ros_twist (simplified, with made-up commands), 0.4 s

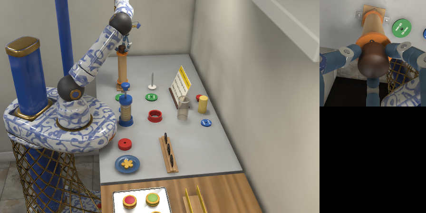R 20 511 252, 0 0 -100, 25 -97 0, 37, tips 0 -25 147, 23 13 147, -24 14 147. Base. Camera 898 -1050 1165, -31 75 -59, 91 41 4

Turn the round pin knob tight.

twist: {linear: {x: 0.000, y: 0.001, z: 0.000}, angular: {x: 0.00, y: 0.00, z: -1.77}}
gripper: {position: 0.019}
thumb: {thumb_x: 0.000, thumb_y: 0.072, thumb_z: -0.038}
index: {index_x: -0.083, index_y: -0.047, index_z: -0.061}
middle: {middle_x: 0.083, middle_y: -0.049, middle_z: -0.060}
cmd_vel: {linear: {x: 0.000, y: 0.000}, angular: {z: 0.000}}
